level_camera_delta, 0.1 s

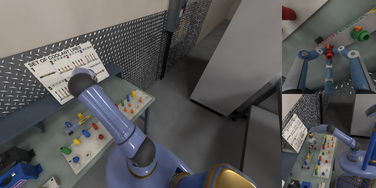R -335 662 541, 0 100 0, -97 0 22, 20, tips 0 -17 145, 17 9 145, -15 9 145. Base. Camera 730, 0 74 67, 100 0 0

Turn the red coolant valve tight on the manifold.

R500500498500558500485t500512494i483492491m514490491 B500500500
